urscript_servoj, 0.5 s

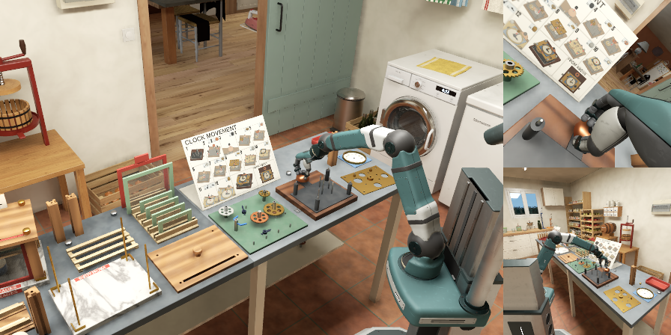R joints 57 27 94 23 0, 410 -516 86, 0 0 -100, 55 -84 0, 30, tips 16 24 124, 21 69 125, 4 69 126. Torso joints 471. Base. Camera 703 1196 1186, -4 -85 -53, -100 2 3
servoj([0.9992, 0.4639, 1.6379, 0.3937, -0.0084])
rq_move(176)
set_thumb([0.016, 0.024, 0.124])
set_index([0.021, 0.069, 0.125])
set_middle([0.004, 0.069, 0.126])
set_torso([0.471])
set_base([0.000, 0.000, 0.0000])

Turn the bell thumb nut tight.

servoj([1.0799, 0.4881, 1.6006, 0.4058, -0.0120])
set_thumb([0.015, 0.025, 0.124])
set_middle([0.004, 0.069, 0.125])
set_base([0.000, 0.000, 0.0013])
